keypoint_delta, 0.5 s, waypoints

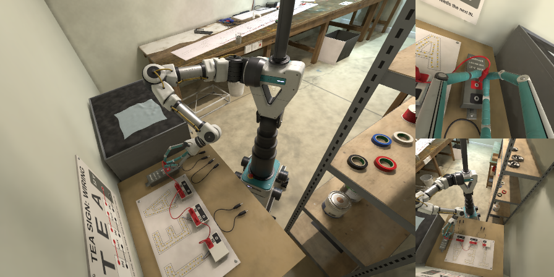R -296 758 573, -87 45 -22, -22 3 97, 7, tips 0 -14 199, 5 6 197, -4 6 197. Base. Camera 835, -8 72 69, 99 11 0

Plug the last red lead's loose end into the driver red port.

R499504500498501506501501493t500517494i490487494m510487494 B500500500
